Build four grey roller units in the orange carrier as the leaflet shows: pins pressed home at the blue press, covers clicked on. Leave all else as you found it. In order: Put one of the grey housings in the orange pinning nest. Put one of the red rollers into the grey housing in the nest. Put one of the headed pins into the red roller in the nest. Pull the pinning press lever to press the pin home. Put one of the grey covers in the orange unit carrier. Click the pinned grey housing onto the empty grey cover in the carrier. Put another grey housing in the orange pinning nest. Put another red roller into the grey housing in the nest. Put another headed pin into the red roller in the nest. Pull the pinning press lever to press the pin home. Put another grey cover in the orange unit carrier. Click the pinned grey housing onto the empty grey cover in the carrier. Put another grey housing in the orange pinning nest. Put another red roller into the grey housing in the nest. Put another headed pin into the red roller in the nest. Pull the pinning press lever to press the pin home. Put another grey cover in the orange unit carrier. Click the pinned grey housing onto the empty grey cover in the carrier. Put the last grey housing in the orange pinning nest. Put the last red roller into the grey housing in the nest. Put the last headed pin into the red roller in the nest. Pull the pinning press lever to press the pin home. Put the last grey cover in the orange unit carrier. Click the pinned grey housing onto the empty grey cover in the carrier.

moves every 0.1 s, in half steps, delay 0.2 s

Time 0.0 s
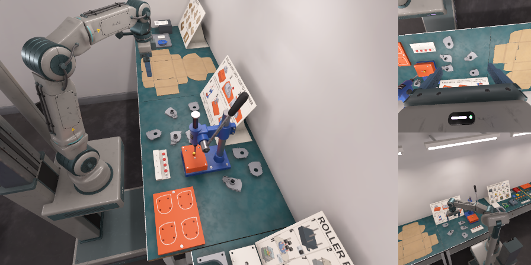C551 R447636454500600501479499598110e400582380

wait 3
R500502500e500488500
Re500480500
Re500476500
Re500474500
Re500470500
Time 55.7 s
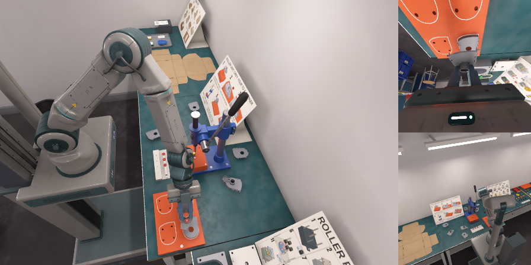C551 R493697309510580441598503520021e458574376

R503520499
R501506503
hold
hold
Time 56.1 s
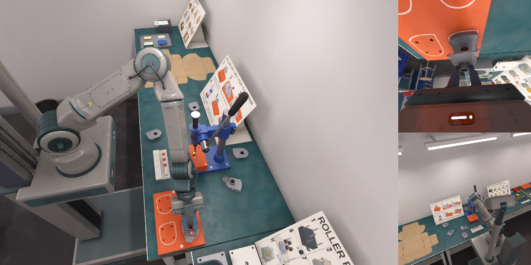C551 R497705303513576436598500521021e466593393

hold
R501518503498500499500
R503532503
R504532506e510550529
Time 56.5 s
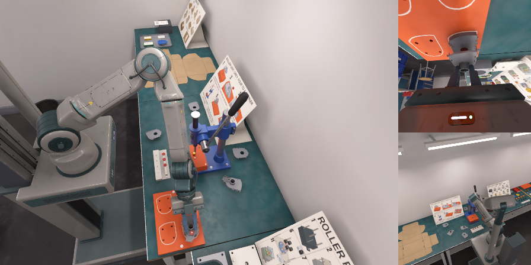C551 R497705303514576436598500521021e466593393

R501522503e506528513
R498516499e505524510
R500514500e504518506
Re503514503
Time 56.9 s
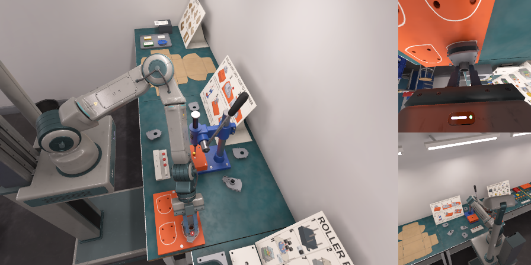C551 R497711304514575436598500521021e469603399

hold
hold
hold
R500508500502500501510
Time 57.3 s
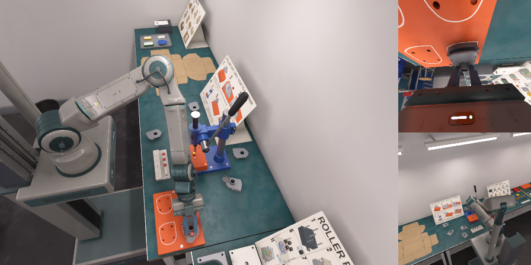C551 R497711304514575435598500521021e469605400

R500504500502500501513
R500502500
hold
hold
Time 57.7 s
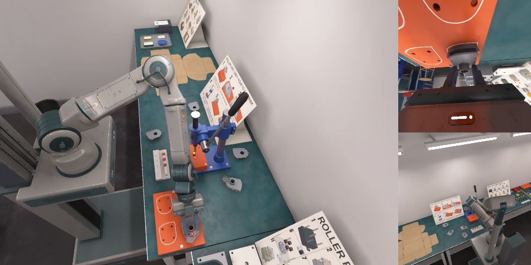C551 R497712304514575435598500521034e469605400

hold
hold
hold
hold
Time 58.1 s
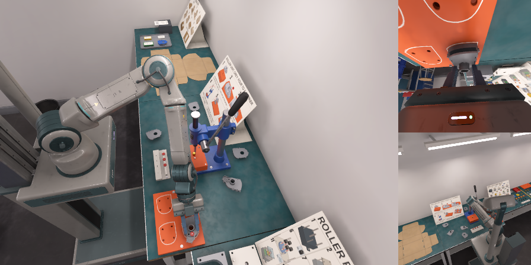C551 R497711304514575436598500521034e469604399

hold
hold
hold
hold
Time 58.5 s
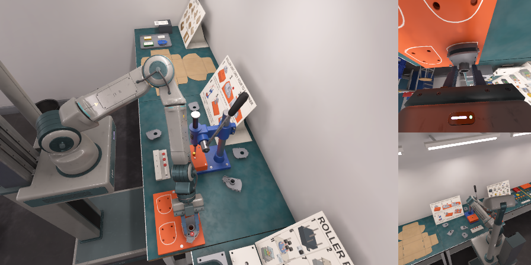C551 R497711304514575436598500521034e469604399

hold
hold
hold
hold
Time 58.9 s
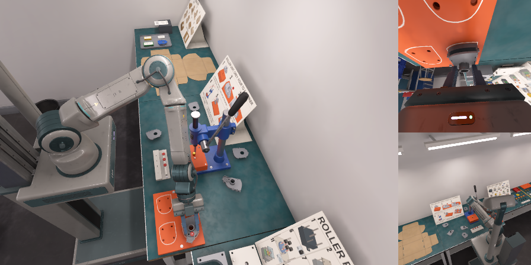C551 R497711304514575436598500521034e469604399

hold
hold
hold
hold
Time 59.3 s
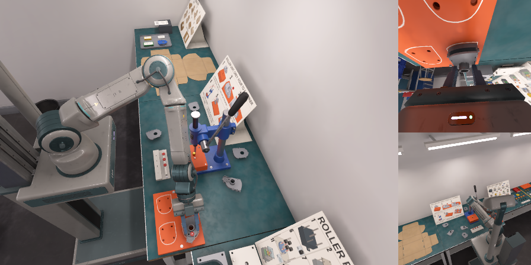C551 R497711304514575436598500521034e469604399

hold
hold
hold
hold
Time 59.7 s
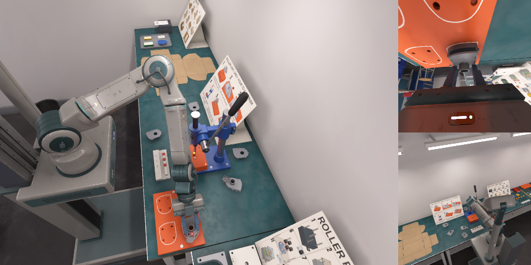C551 R497711304514575436598500521034e469604399

hold
hold
hold
hold
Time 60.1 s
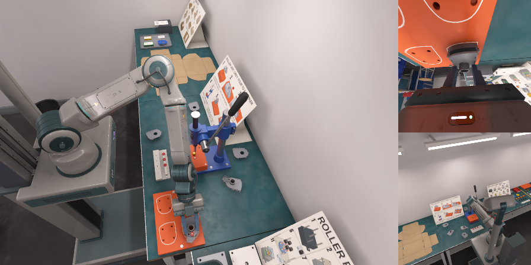C551 R497711304514575436598500521034e469604399

hold
hold
hold
hold
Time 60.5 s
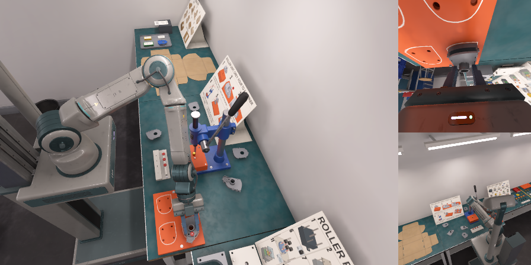C551 R497711304514575436598500521034e469604399

hold
hold
hold
hold
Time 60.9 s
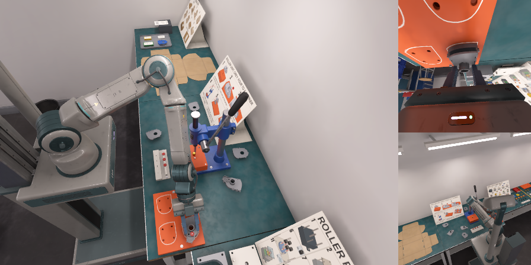C551 R497711304514575436598500521034e469604399

hold
hold
hold
hold
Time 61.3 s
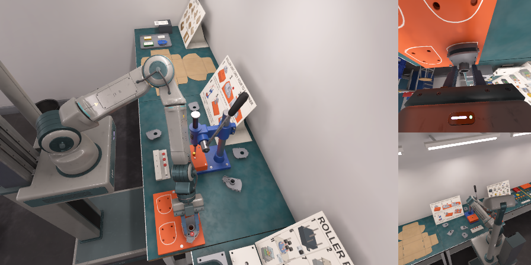C551 R497711304514575436598500521034e469604399

hold
hold
hold
hold
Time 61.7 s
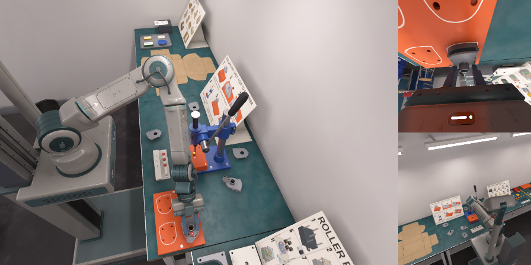C551 R497711304514575436598500521034e469604399

hold
hold
hold
hold
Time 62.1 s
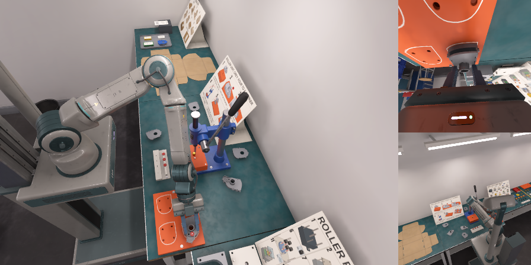C551 R497711304514575436598500521034e469604399

hold
hold
hold
hold
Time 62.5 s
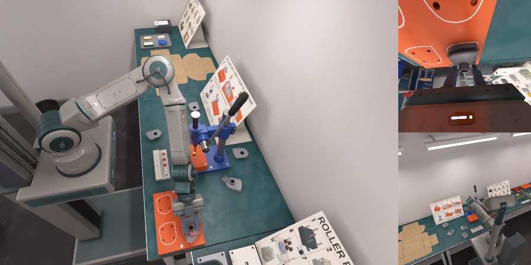C551 R497711304514575436598500521034e469604399

hold
hold
hold
hold
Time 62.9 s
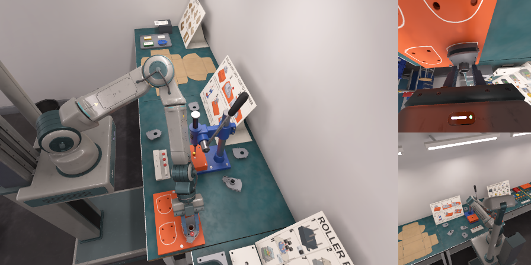C551 R497711304514575436598500521034e469604399

hold
hold
hold
hold
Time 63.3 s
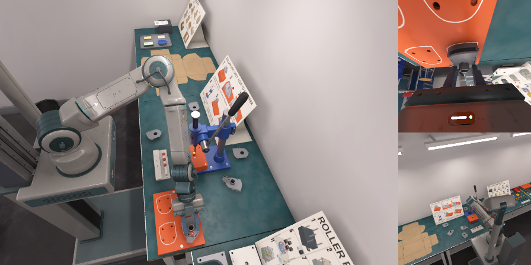C551 R497711304514575436598500521034e469604399

hold
hold
hold
hold
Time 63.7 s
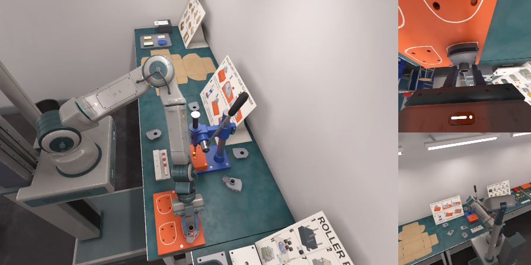C551 R497711304514575436598500521034e469604399

hold
hold
hold
hold
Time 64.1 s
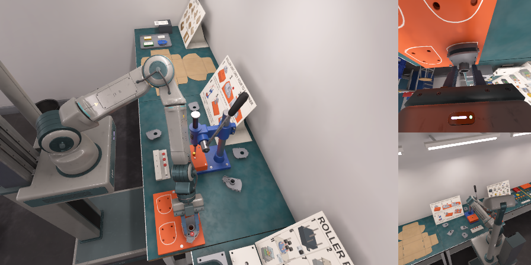C551 R497711304514575436598500521034e469604399

hold
hold
hold
hold
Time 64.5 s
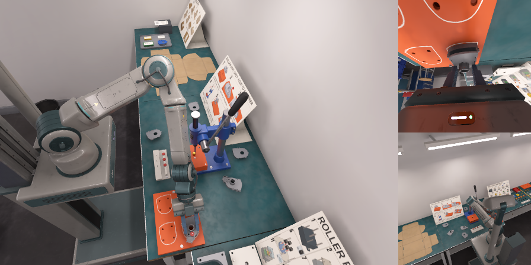C551 R497711304514575436598500521034e469604399

hold
hold
hold
hold
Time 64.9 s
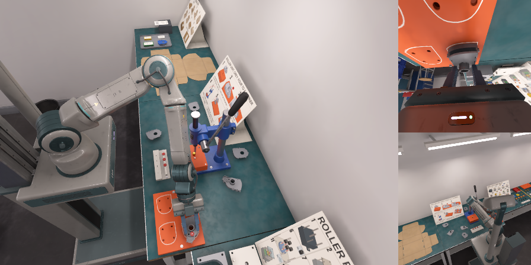C551 R497711304514575436598500521034e469604399

hold
hold
hold
hold
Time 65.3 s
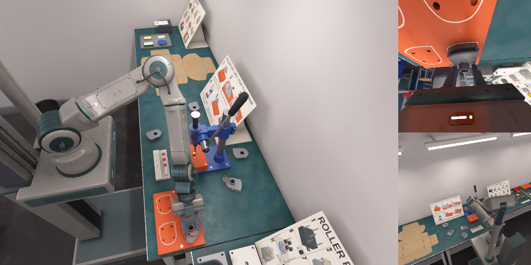C551 R497711304514575436598500521034e469604399

hold
hold
hold
hold
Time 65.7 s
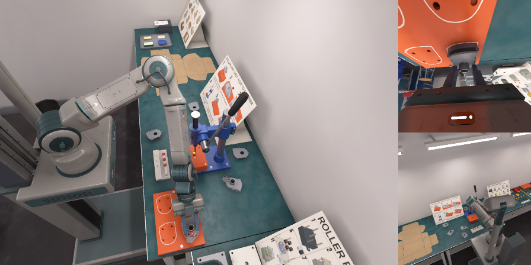C551 R497711304514575436598500521034e469604399

hold
hold
hold
hold
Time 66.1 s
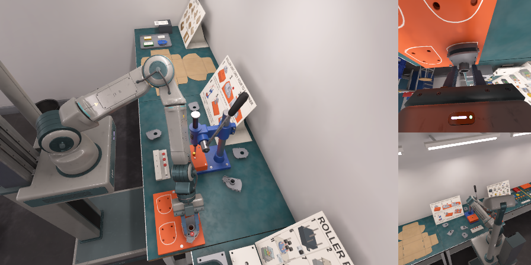C551 R497711304514575436598500521034e469604399

hold
hold
hold
hold
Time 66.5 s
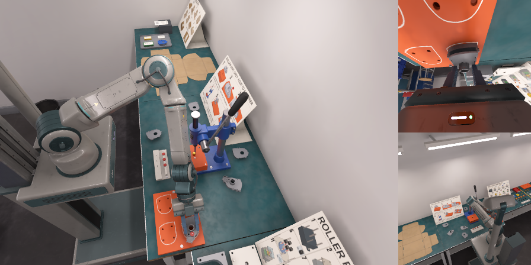C551 R497711304514575436598500521034e469604399

hold
hold
hold
hold
